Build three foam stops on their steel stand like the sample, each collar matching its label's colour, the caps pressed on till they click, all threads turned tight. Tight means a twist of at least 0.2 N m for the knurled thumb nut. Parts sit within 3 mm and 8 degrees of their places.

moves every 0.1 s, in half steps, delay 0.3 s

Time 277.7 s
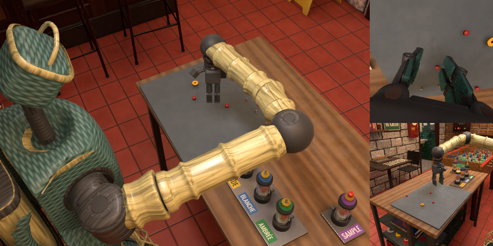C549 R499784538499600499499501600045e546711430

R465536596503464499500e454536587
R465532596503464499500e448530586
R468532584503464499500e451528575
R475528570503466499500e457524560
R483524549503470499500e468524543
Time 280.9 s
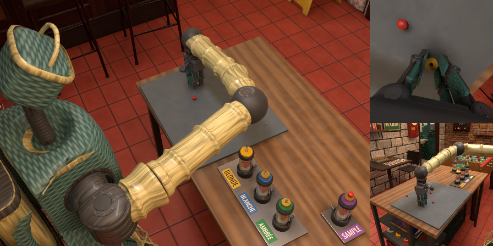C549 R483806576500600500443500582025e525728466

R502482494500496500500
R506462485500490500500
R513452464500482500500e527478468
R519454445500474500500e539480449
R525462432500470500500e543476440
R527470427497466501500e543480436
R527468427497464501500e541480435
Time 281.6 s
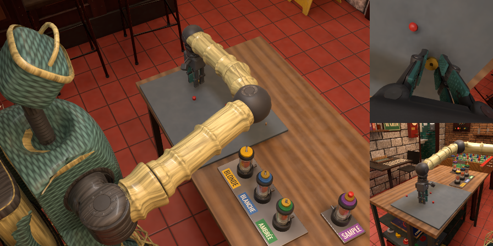C549 R485798571500600501435500576025e531723459

R525472426497464501500e540486432
R527472427498466499500e535484434
R528472425498466499500e534484430
R528470425497464501500e533486427
R527470427497464501500e532488426
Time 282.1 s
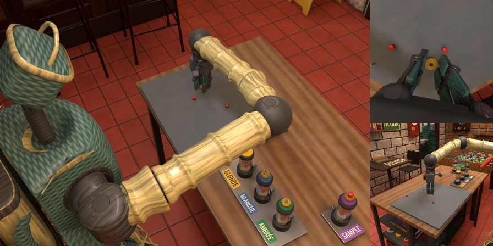C549 R492790551500600501414500552025e542718441

R527474427498466499500e527486427
R528474425498466499500e526490424
R528472425498464499500e524492423
R527472427499464502500e520488424
R527472427499464502500e518492423
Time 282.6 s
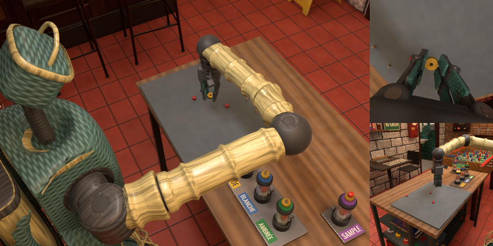C549 R500783531500600501402500521025e550714420

R527472427498464499500e516494422
R527472427498466499500e512490420
R526472424498466499500e510496421
R527472427498464499500e508496421
R527474427497464501500e505494417
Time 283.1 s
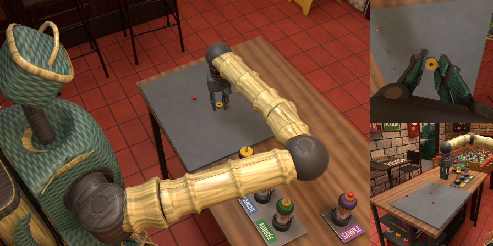C549 R507775511500600501401500487025e555712398

R527472427497466501500e502498418
R527470427498466499500e500500419
R528472425498464499500e497500416
R527474427500464500500e493504419
R527476427500464500500e491506420
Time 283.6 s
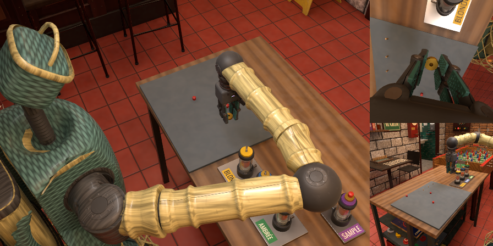C549 R514767490500600500410500456025e556712375

R528480425498466499500e488508421
R526492429497470501500
R525504437497474501500
R516514457498482499500
R508520475500492500500
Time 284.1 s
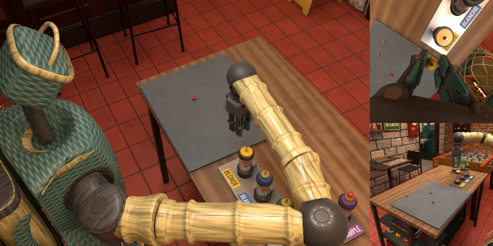C549 R523761468500600500431500427025e553714352

R502518490
R502512496
hold
hold
hold
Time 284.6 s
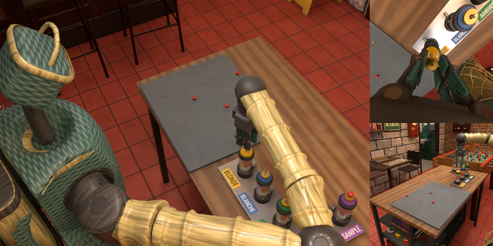C549 R525765461499600500438500422025e552716344

hold
hold
R497498501
hold
hold
R498500499
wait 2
R501504503
R501512503
R502516501
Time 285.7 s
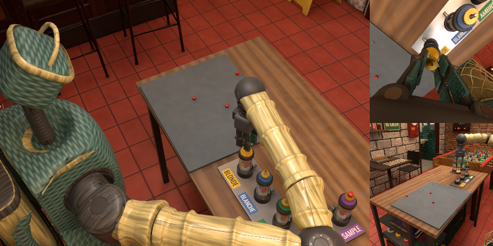C549 R525766461500600500438500422025e552716344

R500518500501498498500
R498522499e501516503
R497526501
R500522500
R500516500
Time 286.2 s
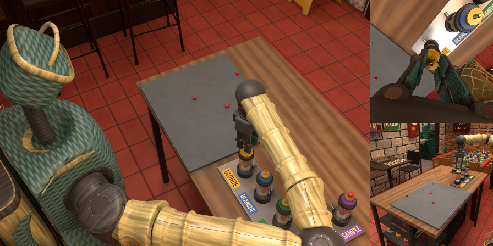C549 R526770461500600500438500421025e552718344

hold
hold
R500504500499542502500
R500504500499584502500e500500500
R500504500500598500500
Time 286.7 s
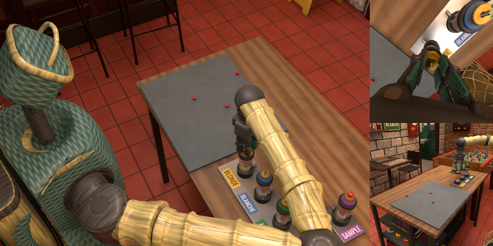C549 R526774461500600500438501421025e552719344

R500504500500598500500e499496502
R498504499499600502500
R498504499499602502500e499496502
R498502499499600502500
R498502499499602502500e500498500
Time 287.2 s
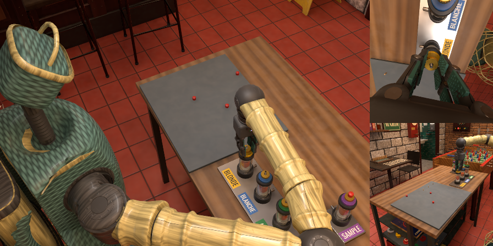C549 R526774461500600500400500496025e552718344

R498502499499602502500
R498502499499600502500e500496500
R498502499499600502500
R498500499500600500500e500500500
R498500499500600500500
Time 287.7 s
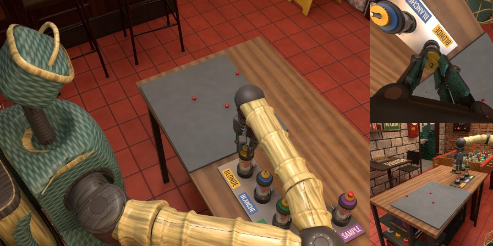C549 R526774461500600500438500578025e552716344

R498500499502602501500
R497500501502600501500e498494499
R497500501501600503500
R497498501501602503500e499496497
R497498501500600500500
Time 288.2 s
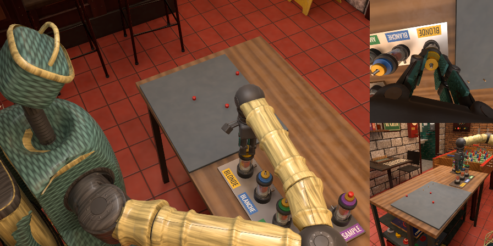C549 R526774461501600500527500596025e552714344

R497498501500590500500e500498500
R497498501500554500500
hold
hold
R497498501500498500511
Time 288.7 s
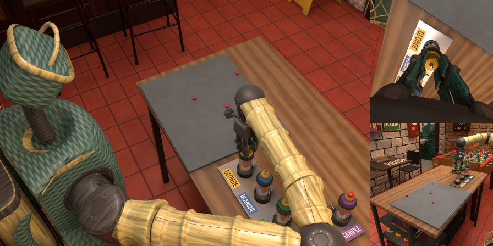C549 R526774461500600500588500548025e551714344

R497498501500492500500
R497498501500480500500
R500500500500446500500
R500500500500414500500e501508498
R500498500500402500500
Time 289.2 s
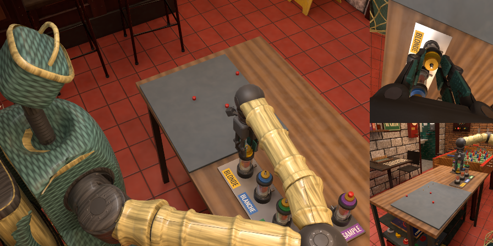C549 R525774461500600500586500551036e551713344

R500500500500400500500e501508498
R499500502500400500500
R499500502500400500500e502510501
R499498502500402500500
R498500499500402500500e501508498
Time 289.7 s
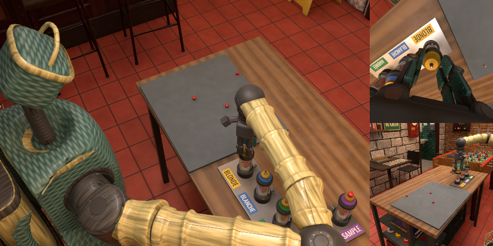C549 R526774461500600500521500598036e551715344

R498500499501400498500
R500500500499400497500e502508501
R499498502498402499500
R499500502500402500500e501508503
R499500502500400500500
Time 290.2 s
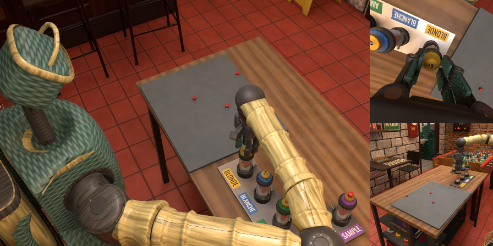C549 R526774461500600500433500574036e552717344

R498500499500402500500e501506498
R499500502500402500500
R500500500500402500500e501508498
R500498500501402498500
R498500499501402498500e501510498
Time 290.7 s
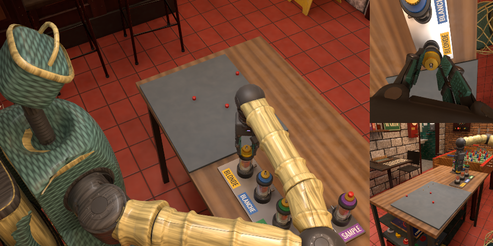C549 R526774461500600500400500490036e552718344

R497500501500400500500
R499500502500400500500e500508504
R499498502500402500500
R498500499500400500500e501508498
R500498500501400498500
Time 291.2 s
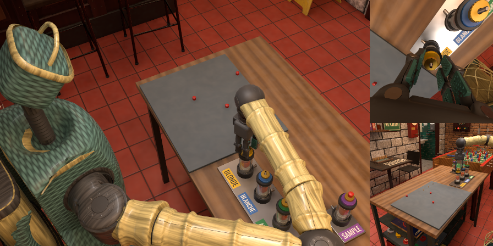C549 R526774461500600500457500410036e552720344

R500500500501402498500e500506500
R497500501498400499500
R497500501498402499500e502508505
R499500502500402500500
R500500500500400500500e500506500
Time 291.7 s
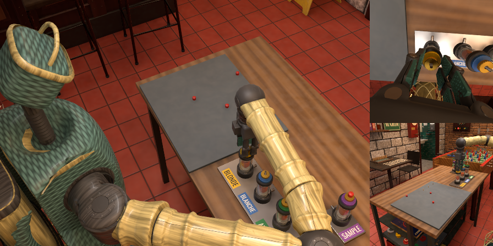C549 R526774461500600500540500408036e552721344

R500498500500400500500
R497500501500402500500e501506498
R499500502500418500500
R500500500500454500500
hold
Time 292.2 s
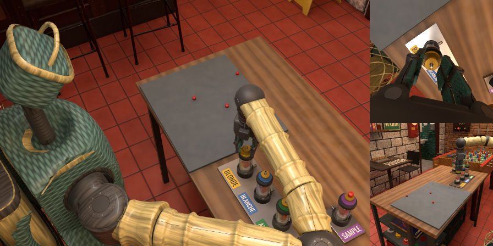C549 R526773461500600500599500487036e553722344

hold
R497500501500500500480
hold
hold
hold
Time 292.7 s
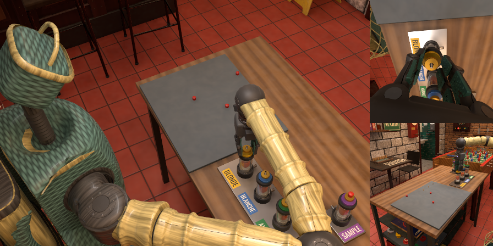C549 R526774461500600500600500507036e553723344

R497500501500516500500e501506498
R497500501500556500500
R497500501500588500500e500498500
R497500501500598500500
R497500501500602500500e500496500
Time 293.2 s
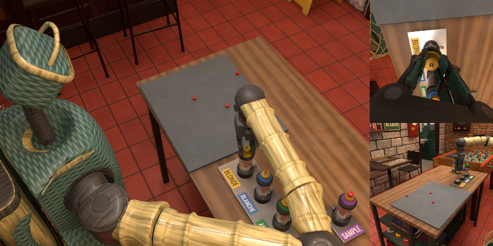C549 R526774461500600500600500497024e553723344

R497500501500600500500
R497500501500600500500e501500498
R497500501500600500500
R497500501500600500500e501498498
R497500501502600501500
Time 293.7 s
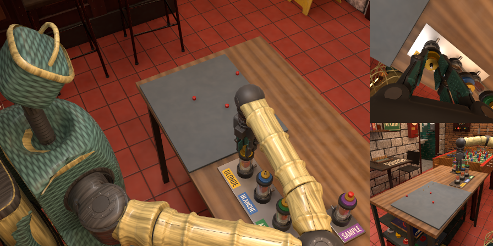C549 R526774461500600500557500418024e552721344

R497500501502600501500e498494499
R497500501500600500500
R497500501500600500500e500496500
R497500501502602501500
R497500501502600501500e499498497
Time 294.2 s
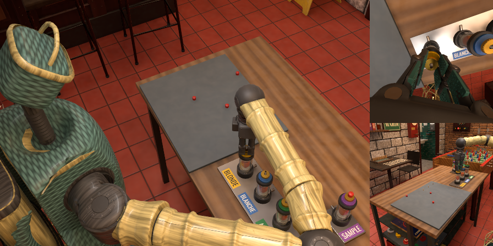C549 R526774461500600500466500406024e552719344

R497500501500600500500
R497500501499598502500e500496500
R497500501502600501500
R497500501500602500500e501500498
R497500501499602502500
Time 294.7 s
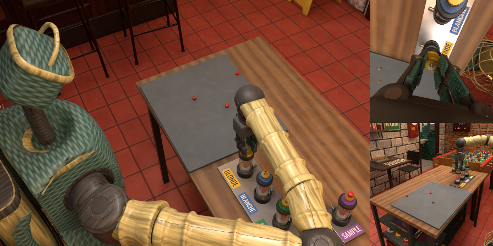C549 R526774461500600500402500482024e552718344

R497500501499600502500
R497500501502598501500e498496499
R497500501502602501500
R498500499502600501500e498500499
R497500501500600500500
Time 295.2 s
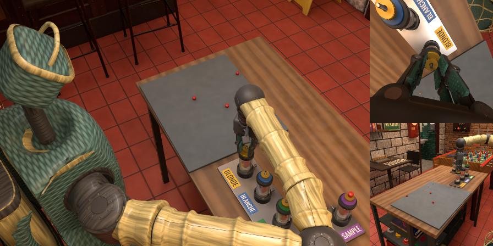C549 R526774461500600500422501563024e552716344

R497500501501600503500e499496497
R497500501502600501500
R498500499500600500500e499494497
R497500501500602500500e501502498
R497500501502602501500
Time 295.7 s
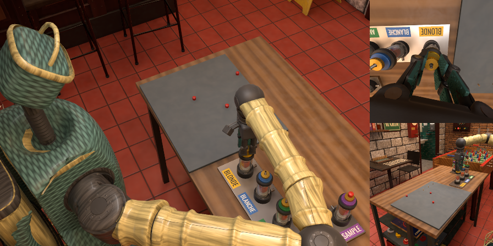C549 R526774461500600500515500599024e552714344

R497500501502600501500
R497500501500578500500e500494496
R497498501500536500500
hold
hold
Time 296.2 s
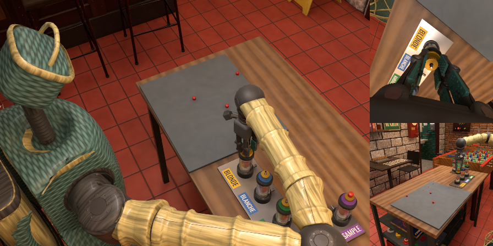C549 R526774461500600500584500555024e551713344

R497498501500492500511
R498498499500478500500
R500500500500446500500e501508498
R500500500500414500500
R500500500500400500500e501512503
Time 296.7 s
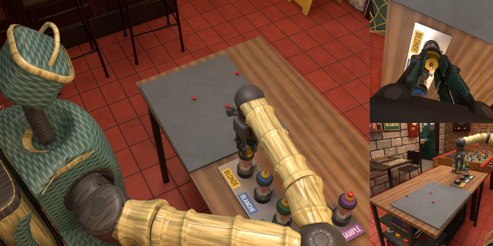C549 R525774461500600500586500551034e551713344

R499498502500400500500
R499500502500402500500
R499500502500402500500e501508503
R499500502500400500500
R500500500500402500500e501510503
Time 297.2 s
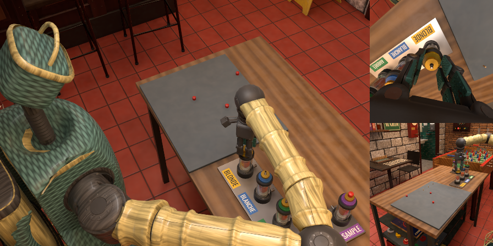C549 R526774461500600500522500598035e551715344

R498498499501402498500
R498500499501400498500e500508500
R500500500498400499500
R500500500498400499500e501504503
R499498502500402500500
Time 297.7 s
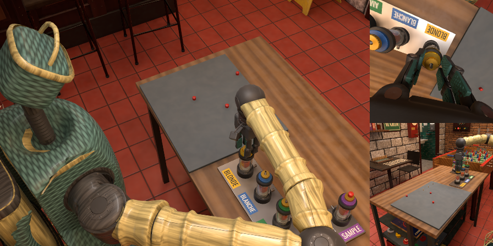C549 R526774461500600500434500575035e552717343

R497500501500400500500e502512501
R497500501500400500500
R500500500500402500500e501508498
R500498500501402498500
R499500502501402498500e501506498
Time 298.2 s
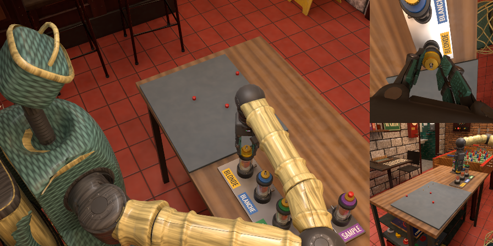C549 R525774461500600500400500490035e552719344

R497500501500400500500
R498500499498400499500e501508503
R500498500500400500500
R499500502500402500500e501508503
R499500502500402500500
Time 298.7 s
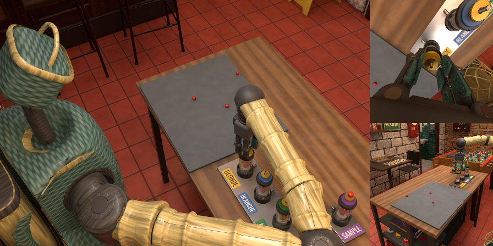C549 R526774461500600500449500414035e552720344

R500500500500402500500e500504500
R500500500500400500500e501508498
R498500499501400498500
R497500501501402498500e501506498
R499498502500402500500
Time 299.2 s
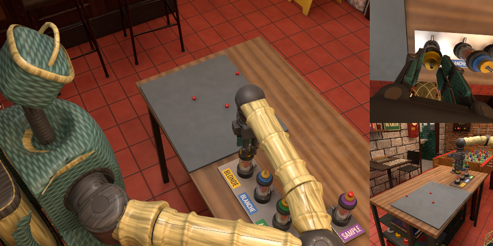C549 R526774461500600500540500408035e552722344

R499498502500402500500e501510503
R499498502500400500500
R498502499500416500500
R500500500500454500500
hold
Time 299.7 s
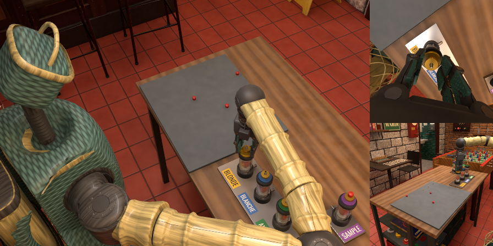C549 R526774461500600500599500487035e553723344

hold
R497500501500502500481
hold
hold
hold
